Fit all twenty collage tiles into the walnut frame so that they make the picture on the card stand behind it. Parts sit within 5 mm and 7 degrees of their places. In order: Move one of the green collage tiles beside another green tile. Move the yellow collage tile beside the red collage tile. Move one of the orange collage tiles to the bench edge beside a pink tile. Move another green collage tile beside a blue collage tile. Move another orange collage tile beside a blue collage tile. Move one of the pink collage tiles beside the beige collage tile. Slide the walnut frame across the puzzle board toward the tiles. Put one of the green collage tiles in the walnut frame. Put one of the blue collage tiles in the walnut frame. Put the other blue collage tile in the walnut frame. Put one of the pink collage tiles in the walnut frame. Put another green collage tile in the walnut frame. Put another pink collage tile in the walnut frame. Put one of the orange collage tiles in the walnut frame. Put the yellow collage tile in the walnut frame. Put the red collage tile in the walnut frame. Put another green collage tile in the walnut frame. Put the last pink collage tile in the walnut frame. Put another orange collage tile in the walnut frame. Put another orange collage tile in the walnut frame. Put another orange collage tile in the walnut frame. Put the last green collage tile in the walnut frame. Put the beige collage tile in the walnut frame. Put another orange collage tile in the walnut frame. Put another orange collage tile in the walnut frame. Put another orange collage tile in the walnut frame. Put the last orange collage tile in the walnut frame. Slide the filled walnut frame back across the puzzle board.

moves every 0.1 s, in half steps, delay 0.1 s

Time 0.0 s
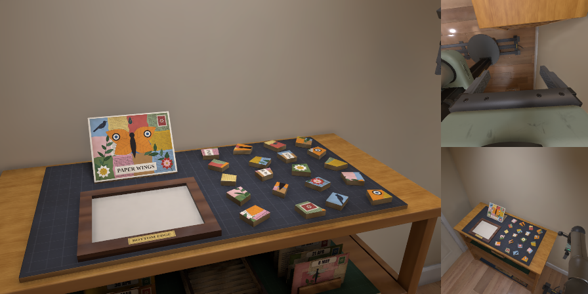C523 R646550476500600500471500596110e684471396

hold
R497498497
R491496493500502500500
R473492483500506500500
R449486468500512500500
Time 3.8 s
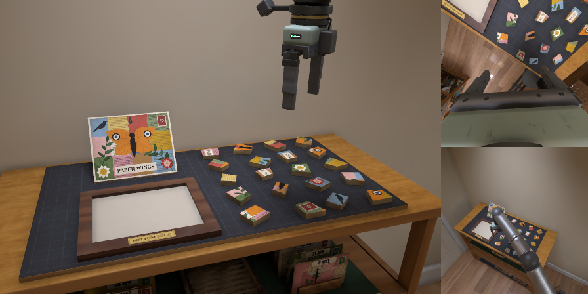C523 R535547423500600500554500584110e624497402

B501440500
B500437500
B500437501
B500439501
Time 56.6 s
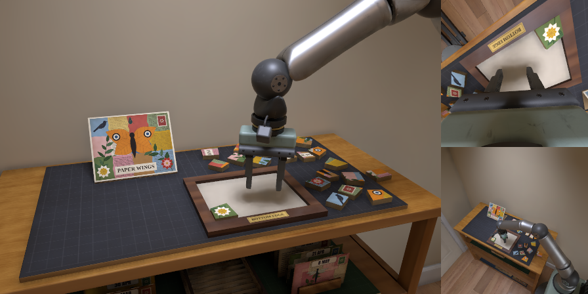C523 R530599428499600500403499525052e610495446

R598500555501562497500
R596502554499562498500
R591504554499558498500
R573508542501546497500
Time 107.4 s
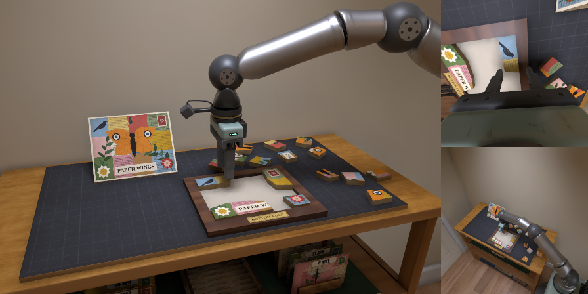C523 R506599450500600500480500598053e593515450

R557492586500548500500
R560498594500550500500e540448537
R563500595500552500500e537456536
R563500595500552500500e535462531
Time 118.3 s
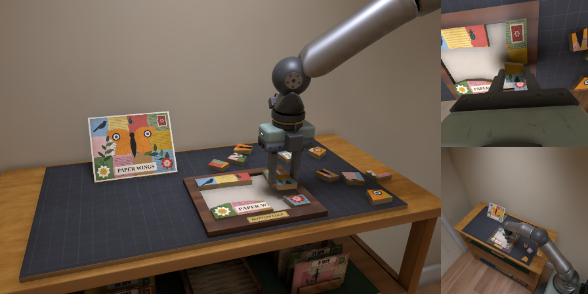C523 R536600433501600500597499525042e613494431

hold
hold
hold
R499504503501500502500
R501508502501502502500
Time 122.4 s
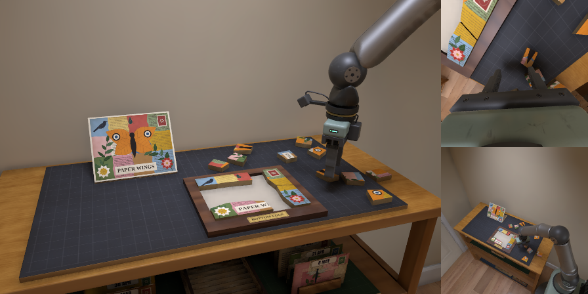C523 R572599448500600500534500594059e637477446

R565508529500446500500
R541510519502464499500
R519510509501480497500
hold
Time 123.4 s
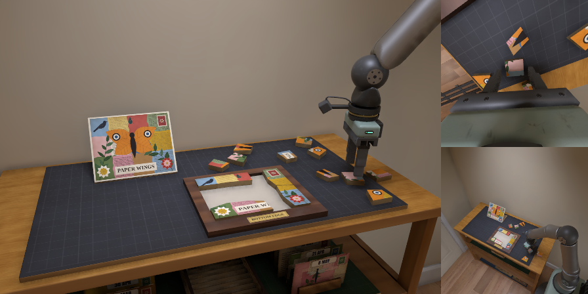C523 R582601453501600500504500600059e642475449

R500520500
R500524500
R500522500
R500514500
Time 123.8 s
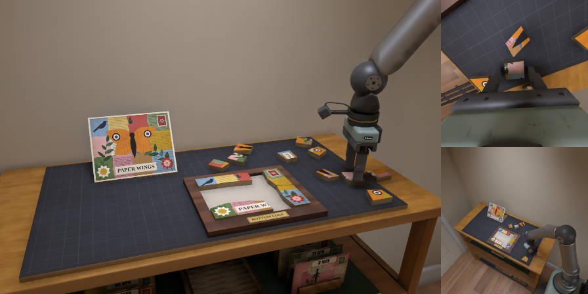C523 R582606453501600500504499600059e638477449

R500506500
hold
R500500500500500500482
hold
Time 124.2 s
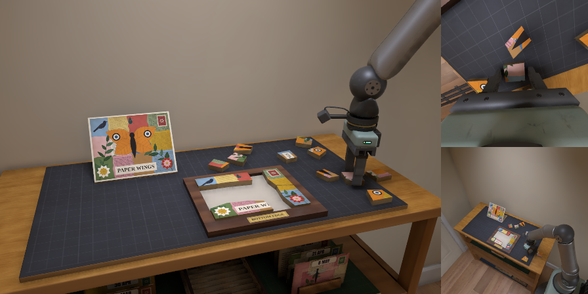C523 R582607453501600500504500600054e637477449

hold
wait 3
R500494500
R500484500
R496470500500498500500
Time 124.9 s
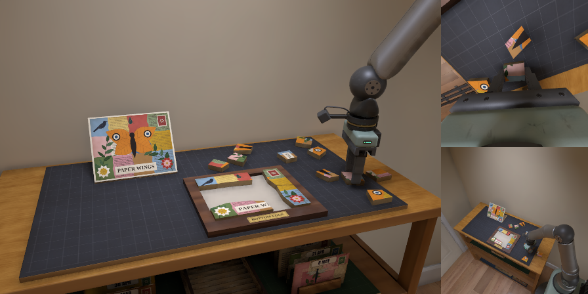C523 R582606453501600500504500600044e639476449

R486460497500492500500
R463464490500476500500
R436478482500458500500
R412492477500444500500
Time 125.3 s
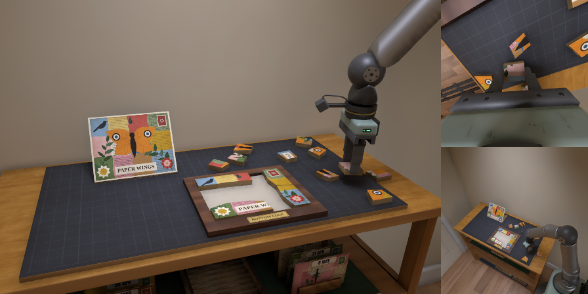C523 R576598452500600501491499600044e638476449

R397498475500436500500
R392500473498434501500
R394500472498432501500
R394500472499432503500
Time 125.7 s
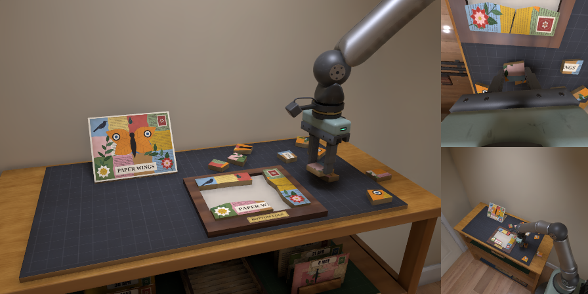C523 R554598446501600500446500584044e623485450

R392500473501432502500
R392502473501432502500
R391502471498432501500
R394500472498432501500
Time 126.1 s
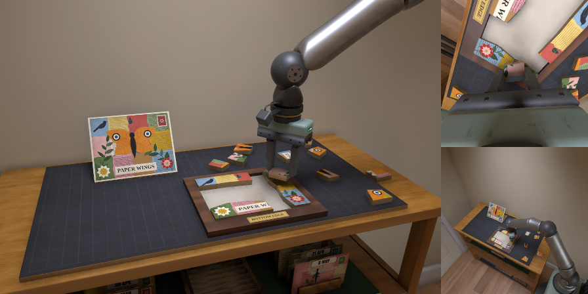C523 R530598440501600501411500545044e606498451

R395500474499432503500
R394502472501434502500
R397504475501438502500
R419508479499450503500
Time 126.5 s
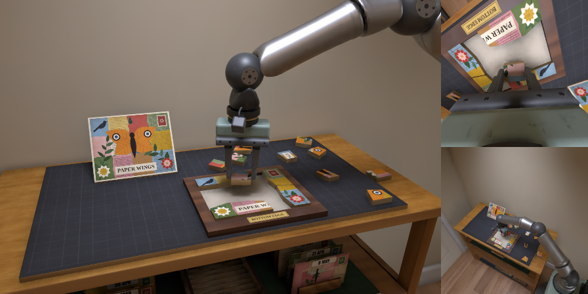C523 R507598434501600501400501496044e591519449

R445510485499464503500
R471508493501482502500
R489506496501494502500
hold
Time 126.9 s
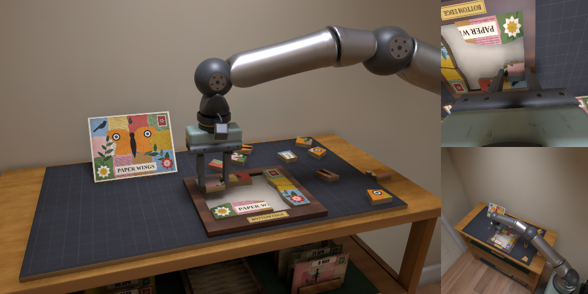C523 R497600431500600500404500473044e586530446

R500500500
hold
hold
R499504503
R499510503
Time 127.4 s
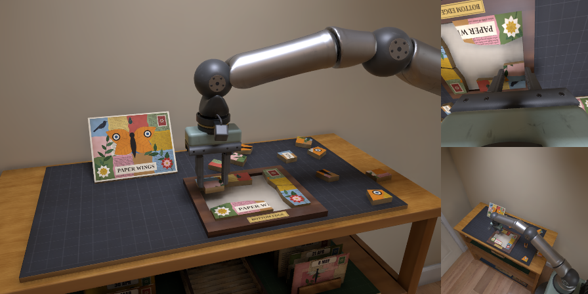C523 R497600431499600500404499473044e586530447

R499516503
R498520501
R496516502
R494512502
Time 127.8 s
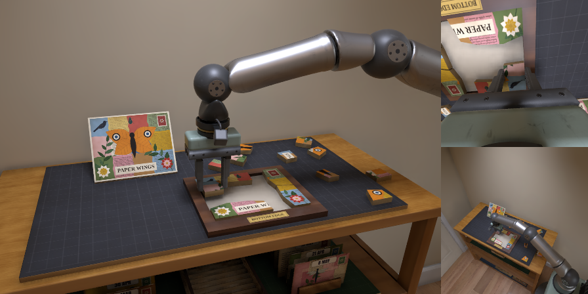C523 R496604432499600500404499473044e585532447

R494506502
R496504502
R498504501
R498504501500500500510
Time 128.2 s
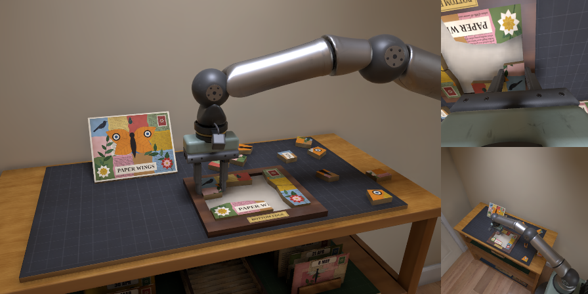C523 R496605432500600500404500473044e584534447

R498502501500500500506
hold
hold
hold
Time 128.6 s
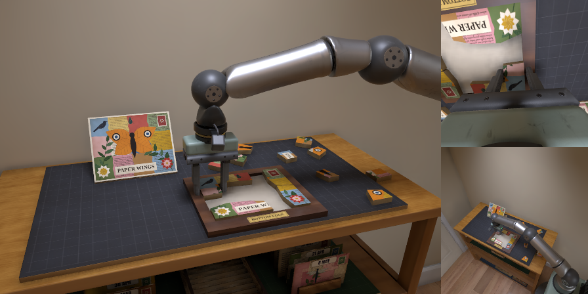C523 R495605432499600500404500473050e584534447

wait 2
R500496500
R500490500
R501480506500502500500
R502472514500510500508
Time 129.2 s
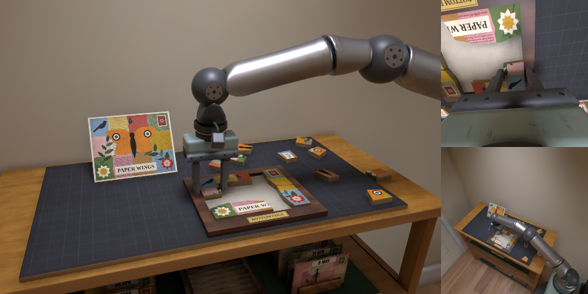C523 R496603433499600500404500474050e584533447

R504472540500526500500
R506480565500540500500
R509490586500552500500
R510496594500558500500
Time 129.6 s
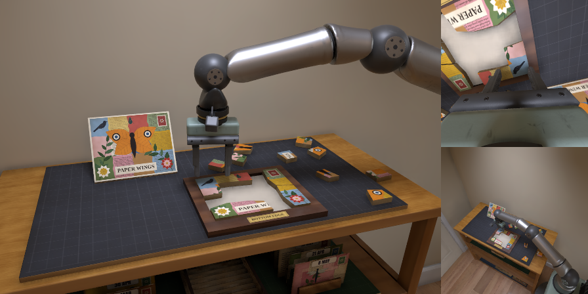C523 R497599446499600501400499502058e587528453

R512502597500560500500
R509506592500558500500
R506508569500544500500
R504510544500528500500
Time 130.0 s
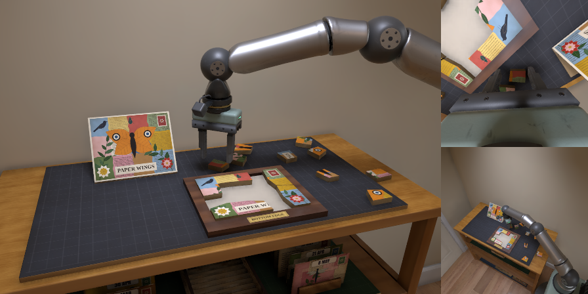C523 R499600465500600501409499542058e588526461

R502510521500514500500
R501506508
hold
hold
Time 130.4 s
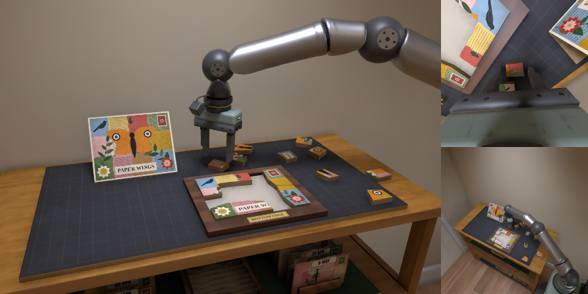C523 R499601468500600501412499548058e588526462

hold
R500504500
R500512500
R500520500
R500524500
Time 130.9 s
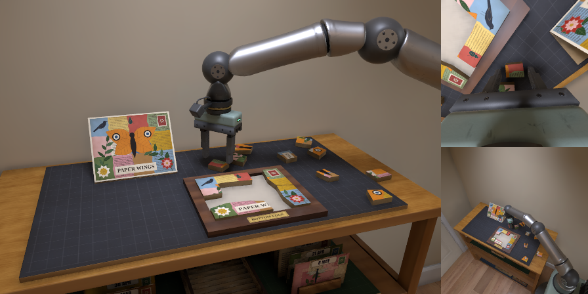C523 R499603468500600501412499547058e588527463

R500522500
R501514502
R501506502
R500502500
